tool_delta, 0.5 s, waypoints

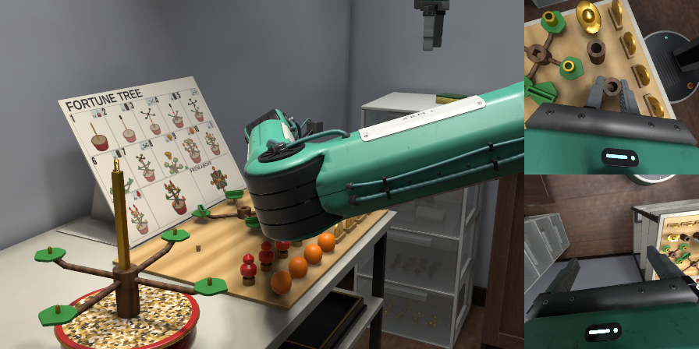R 390 89 1369, 0 100 0, -42 0 -91, 110. L 117 392 1088, 50 81 30, 51 0 -86, 25. Base. Camera 431, 0 28 96, 100 1 0

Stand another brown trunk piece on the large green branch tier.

R500500500500500500500 L502526431505500492475 B500500500
